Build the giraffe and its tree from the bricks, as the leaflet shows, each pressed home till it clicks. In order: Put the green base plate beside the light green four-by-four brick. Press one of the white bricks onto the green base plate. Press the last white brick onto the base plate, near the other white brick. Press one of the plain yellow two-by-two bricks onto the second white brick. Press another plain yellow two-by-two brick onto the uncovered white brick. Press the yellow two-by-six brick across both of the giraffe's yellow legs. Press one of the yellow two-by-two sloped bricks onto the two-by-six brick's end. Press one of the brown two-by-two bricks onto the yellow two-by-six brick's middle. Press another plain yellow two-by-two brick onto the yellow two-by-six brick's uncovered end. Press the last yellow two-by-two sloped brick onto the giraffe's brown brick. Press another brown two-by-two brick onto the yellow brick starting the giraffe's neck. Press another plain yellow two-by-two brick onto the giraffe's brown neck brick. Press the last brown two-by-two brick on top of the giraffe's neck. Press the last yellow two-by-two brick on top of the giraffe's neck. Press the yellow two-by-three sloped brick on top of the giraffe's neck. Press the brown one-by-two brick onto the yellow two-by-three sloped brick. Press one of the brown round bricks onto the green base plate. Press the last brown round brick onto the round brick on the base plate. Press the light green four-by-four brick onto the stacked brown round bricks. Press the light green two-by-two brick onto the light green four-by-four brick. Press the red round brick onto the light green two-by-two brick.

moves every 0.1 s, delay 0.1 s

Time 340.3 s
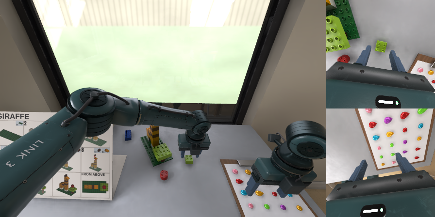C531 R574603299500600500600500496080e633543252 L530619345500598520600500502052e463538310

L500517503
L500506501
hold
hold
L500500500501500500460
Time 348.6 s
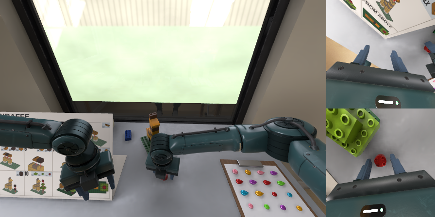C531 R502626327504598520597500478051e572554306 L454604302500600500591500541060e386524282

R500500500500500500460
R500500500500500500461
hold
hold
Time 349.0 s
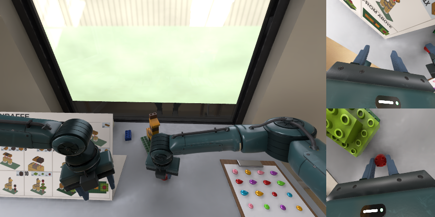C531 R502626327504598520597500478030e572554306 L454604302500600500591500541060e386524282

R499492498
R499478495
R498463496500497500500
R498453501500491500500
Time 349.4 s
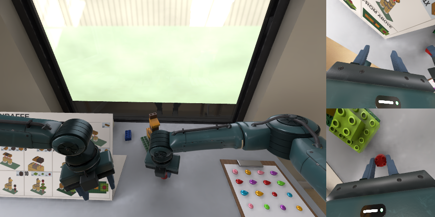C531 R501620326504598520598500478030e572552306 L454604302500600500591500541060e386524282

R498448509500483500500e506470500 Le500500500
R497446517500475500500e505470499
R497455528500471499500e505476498
R499470542500470499500
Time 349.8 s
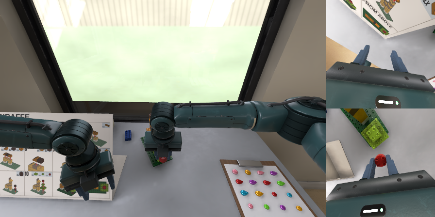C531 R500601329500598521600500501030e575541306 L454604302500600500591500541060e386524282

R500488544500473500500
R501501536500479500500
R501508521500487499500
R500506509
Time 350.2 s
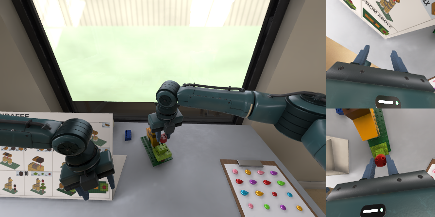C531 R500594347492598519592500539030e574538306 L454603302500600500591500541060e386524282

hold
R500501500
hold
R498504499
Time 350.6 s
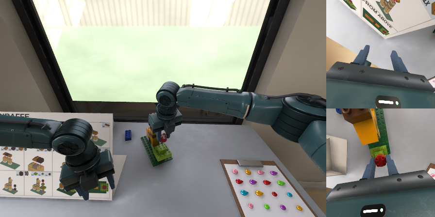C531 R500595348492598518591500542030e573540306 L454603302500600500591500541060e386524282

R495510498
R495515497
R497517499
R499514500
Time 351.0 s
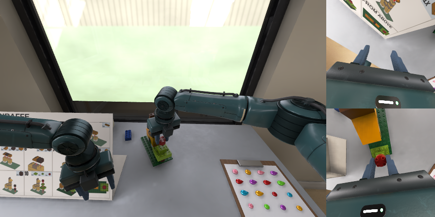C531 R499600347492598518591500542030e572541306 L454603302500600500591500541060e386524282

R500511500
R500508500
R500506500
R500506500
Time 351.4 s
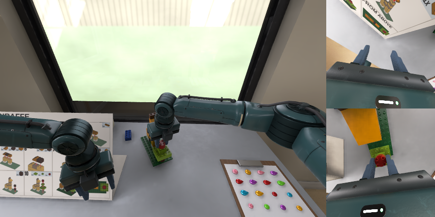C531 R498604347492598518591500542030e572544306 L454603302500600500591500541060e386524282

R500510500
R500514500
R501516500e499506500
R501517500e499506500
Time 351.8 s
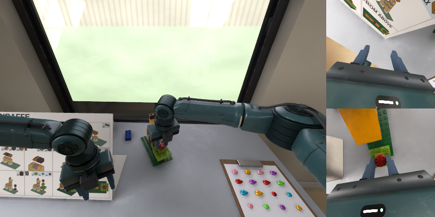C531 R498605348491598519591500542030e572545307 L454603302500600500591500541060e386524283

Re499505500
R501513500
R501505500
R501502500
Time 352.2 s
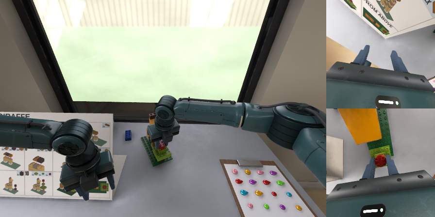C531 R498606348491598520591500542030e572545307 L454604302500600500591500541060e386524283

R501501500
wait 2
R500501500
R500501500500500500530
hold
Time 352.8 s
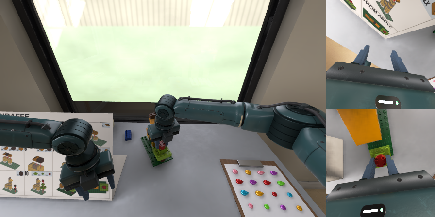C531 R498605347491598519591500542030e572545306 L454603302500600500591500541060e386524282

L500500500
hold
hold
hold
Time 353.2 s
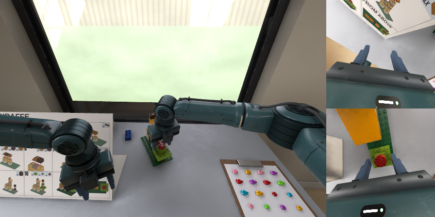C531 R498606347491598519591500542060e572545306 L454603302500600500591500541060e386524282

R500492500
R500477500
R500464491
R498457474e509475497
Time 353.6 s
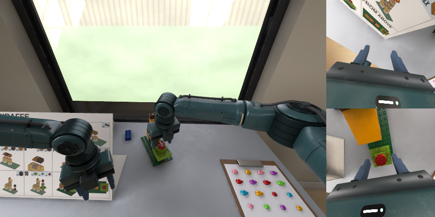C531 R498602347491598519591500542060e572543306 L454603302500600500591500541060e386524282

R497458456e510473496
R496464443e511476495
R497472440e509480495
R497478446
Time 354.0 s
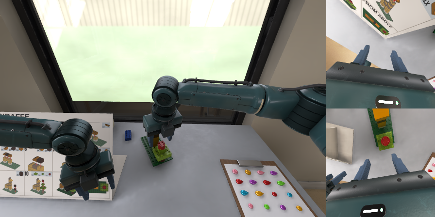C531 R498585331491598519591500542060e576533305 L454603302500600500591500541060e386524282

R498484461
R499493482
R500499495
hold
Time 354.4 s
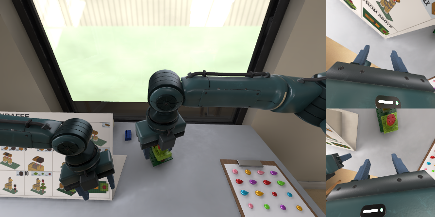C531 R497578315492598519591499542060e577528304 L454603302500600500591500541060e386524282

hold
hold
hold
hold
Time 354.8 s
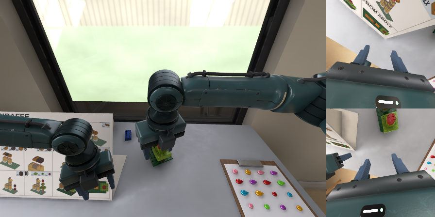C531 R497578315492598519591500542060e577528304 L454603302500600500591500541060e386524282

hold
hold
hold
hold
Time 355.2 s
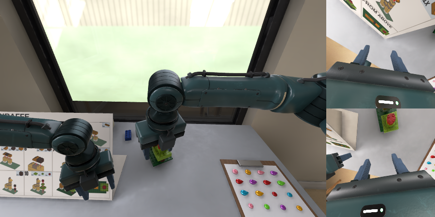C531 R497578315492598519591500542060e577528304 L454603302500600500591500541060e386524282

done
